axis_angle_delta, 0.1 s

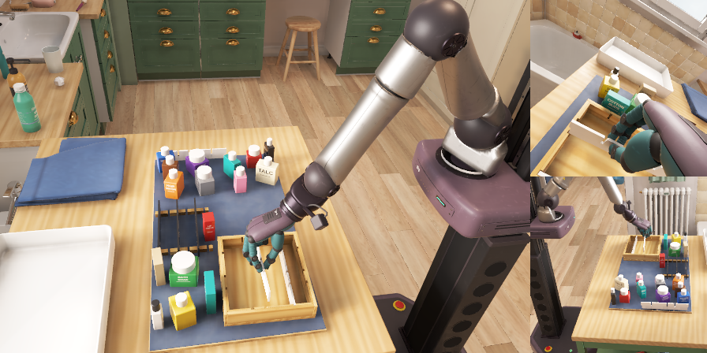R 560 114 105, 5 18 -98, 100 -3 4, 0, tips 15 38 124, 24 53 125, 6 54 125, -10 42 56, -22 41 51. Base. Camera 707 745 872, -17 -76 -63, -98 17 6

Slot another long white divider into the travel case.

position: 0.0 0.0 -0.2; rotation: -0.74 0.06 -0.67 0.7; thumb: 0.1 0.9 -0.3; index: -0.1 -0.5 -0.2; middle: 0.0 -0.5 -0.2; ring: 0.0 0.0 0.0; little: 0.0 0.0 0.0
base: 0.0 0.0 0.0
